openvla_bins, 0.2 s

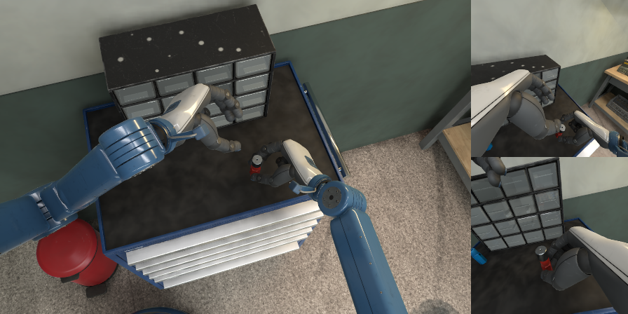R 60 32 1035, -70 22 68, 10 -91 40, 16, tips 21 45 176, 35 82 178, 9 84 178, -14 61 79, -31 60 72. L -6 -61 832, 62 29 73, 5 91 -41, 54, tips 22 -28 176, 34 -104 178, 10 -104 178, -14 -57 94, -31 -56 84. Camera 1968, 0 -42 -91

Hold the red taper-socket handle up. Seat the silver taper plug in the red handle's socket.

128 130 133 124 130 127 3 128 128 128 128 128 128 128 128 128 128 128 128 128 128 128 128 128 128 128 128 128 101 128 128 128 128 128 128 128 128 128 128 128 128 128 128 128
